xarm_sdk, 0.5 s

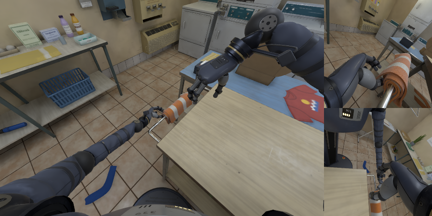R 430 -128 1148, 0 0 -100, -32 95 0, 67, tips 15 5 124, 23 88 125, 6 88 125, -10 40 66, -21 39 59. L 640 28 773, 28 -86 -43, -95 -32 0, 31, tips 15 -24 124, 24 -70 125, 6 -70 126, -10 -40 66, -22 -39 60. Base. Head 3 50. Camera 127 4 1441, 64 3 -77, 5 -100 0
right.set_servo_cartesian([429.7, -127.9, 1147.7, -179.9, 0.0, -161.1])
right.set_gripper_position(597)
right.move_thumb(15.1, 5.5, 124.5)
right.move_index(23.4, 87.7, 125.2)
right.move_middle(6.0, 88.1, 125.4)
right.move_ring(-9.8, 40.3, 66.0)
right.move_little(-21.5, 38.7, 59.5)
left.set_servo_cartesian([640.4, 27.8, 772.5, 179.6, -64.8, -71.3])
left.set_gripper_position(276)
left.move_thumb(15.3, -23.6, 124.1)
left.move_index(24.1, -70.0, 125.1)
left.move_middle(6.5, -69.6, 125.7)
left.move_ring(-9.8, -40.4, 65.9)
left.move_little(-21.6, -39.2, 59.9)
base.move(0.0, 0.0, 0.0)
head.move(3.1, 50.1)

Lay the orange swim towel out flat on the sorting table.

right.set_servo_cartesian([429.7, -127.9, 1147.8, -179.9, 0.0, -161.1])
right.set_gripper_position(596)
right.move_thumb(15.0, 6.2, 124.4)
right.move_index(23.3, 87.5, 124.9)
right.move_ring(-9.9, 40.4, 65.5)
right.move_little(-21.3, 38.7, 59.5)
left.set_servo_cartesian([646.9, 24.5, 771.0, 179.7, -64.8, -71.3])
left.set_gripper_position(279)
left.move_thumb(15.0, -23.5, 123.9)
left.move_index(24.2, -70.2, 125.1)
left.move_middle(6.5, -69.7, 125.8)
left.move_ring(-9.9, -40.4, 65.1)
left.move_little(-21.1, -39.5, 59.3)
